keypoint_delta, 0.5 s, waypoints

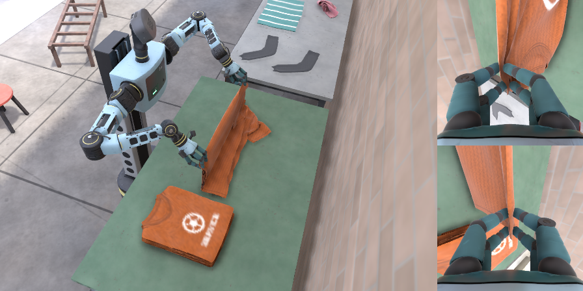R -23 1172 882, 63 74 -23, 69 -67 -26, 0, tips 18 -6 131, 19 10 131, -19 9 131, -19 -6 131. L 185 1173 1448, 63 74 -23, -70 67 26, 0, tips 19 -4 127, 19 -20 130, -19 -11 133, -19 6 131. Base. Camera 1366, 3 76 64, 100 -4 0

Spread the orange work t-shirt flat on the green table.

R503501499499500500499501500t500530478i500458466m500459465r500540465 L503501499502497499496503502t500479484i500540475m500546462r500460465 B482500500
